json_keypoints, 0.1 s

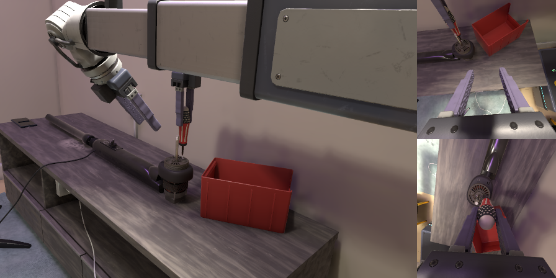R 806 -164 244, 0 0 -100, 23 -97 0, 33. L 699 40 297, -1 -63 -78, -100 1 0, 50. Camera 133 440 493, 65 -69 -32, -71 -70 6
{"right": {"points": [805.9, -164.1, 364.3, 799.8, -138.7, 244.2, 812.1, -189.9, 244.3]}, "left": {"points": [699.7, 115.2, 390.5, 663.7, 40.0, 297.3, 734.1, 39.6, 297.0]}}

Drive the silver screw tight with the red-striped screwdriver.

{"right": {"points": [806.0, -165.1, 365.0, 799.5, -156.9, 245.0, 812.6, -173.6, 245.0]}, "left": {"points": [699.7, 115.1, 390.7, 663.7, 40.0, 297.3, 734.2, 39.6, 297.1]}}
